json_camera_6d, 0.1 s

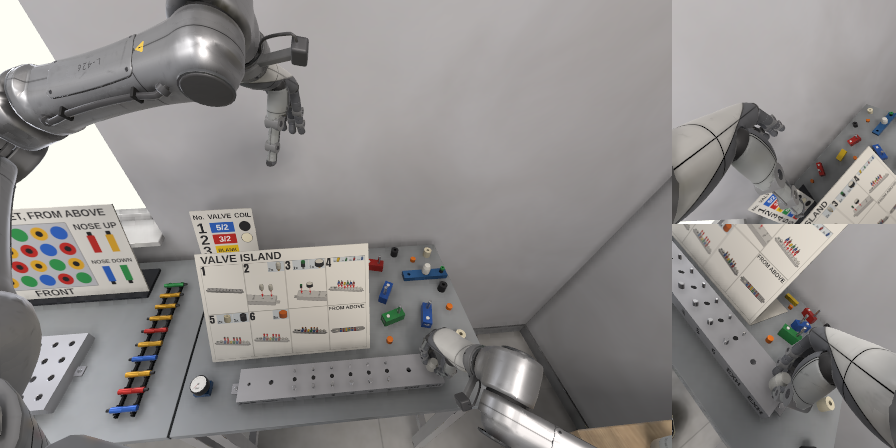R 238 340 672, -1 73 68, -41 -62 66, 14, tips 16 33 134, 28 63 136, 5 64 135, -11 46 60. L -87 -147 489, 0 73 68, -18 67 -72, 104, tips 9 10 133, 25 -112 135, 6 -113 135, -11 -113 131. Base. Head 11 43. Camera 768, 0 -73 -69
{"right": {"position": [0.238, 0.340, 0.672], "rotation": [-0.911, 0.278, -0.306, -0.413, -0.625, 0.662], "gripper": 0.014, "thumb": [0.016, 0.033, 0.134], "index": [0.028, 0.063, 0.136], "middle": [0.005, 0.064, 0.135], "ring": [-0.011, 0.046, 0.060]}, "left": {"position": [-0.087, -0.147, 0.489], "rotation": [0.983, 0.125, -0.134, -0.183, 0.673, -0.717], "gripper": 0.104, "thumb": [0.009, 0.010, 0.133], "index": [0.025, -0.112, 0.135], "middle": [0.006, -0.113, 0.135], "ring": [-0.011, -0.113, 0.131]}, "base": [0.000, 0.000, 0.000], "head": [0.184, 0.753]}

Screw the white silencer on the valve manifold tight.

{"right": {"position": [0.239, 0.342, 0.672], "rotation": [-0.999, -0.034, 0.039, 0.052, -0.686, 0.725], "gripper": 0.000, "thumb": [0.018, 0.061, 0.123], "index": [0.022, 0.044, 0.128], "middle": [0.006, 0.049, 0.127], "ring": [-0.011, 0.046, 0.060]}, "left": {"position": [-0.087, -0.146, 0.489], "rotation": [0.983, 0.126, -0.133, -0.183, 0.674, -0.716], "gripper": 0.104, "thumb": [0.009, 0.010, 0.133], "index": [0.025, -0.112, 0.135], "middle": [0.006, -0.113, 0.135], "ring": [-0.011, -0.113, 0.131]}, "base": [0.000, 0.000, 0.000], "head": [0.184, 0.753]}
